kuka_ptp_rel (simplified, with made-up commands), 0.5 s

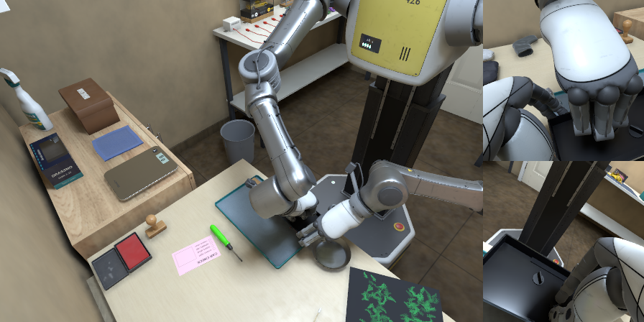R joints 73 5 -79 57 110 -93 -110, 533 73 65, -3 -6 -100, -99 10 3, 0, tips 17 39 134, 17 62 136, 7 47 80, -11 44 71. L joints 11 40 -45 120 16 -57 71, 521 128 59, -3 -46 -89, -100 -1 4, 82, tips 11 -2 134, 26 -100 135, 7 -100 135, -11 -47 60. Torso joints 768. Base. Camera 919 392 777, -40 -59 -70, -77 63 -8

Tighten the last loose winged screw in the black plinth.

R: PTP_REL {A1 -4.70, A2 14.61, A3 -0.24, A4 22.91, A5 -5.95, A6 29.01, A7 43.54}
R: SET_thumb({thumb_x 0.2, thumb_y 9.1, thumb_z -3.7})
R: SET_index({index_x 1.1, index_y -9.0, index_z -4.5})
R: SET_middle({middle_x 0.0, middle_y 0.0, middle_z -3.1})
R: SET_ring({ring_x 0.0, ring_y -0.2, ring_z -2.3})
L: PTP_REL {A1 -0.13, A2 0.04, A3 0.02, A4 -0.13, A5 -0.02, A6 0.28, A7 -0.06}
L: GRIP(67.2)
L: SET_thumb({thumb_x 0.0, thumb_y -0.9, thumb_z 0.0})
SET_torso({t1 1.2})
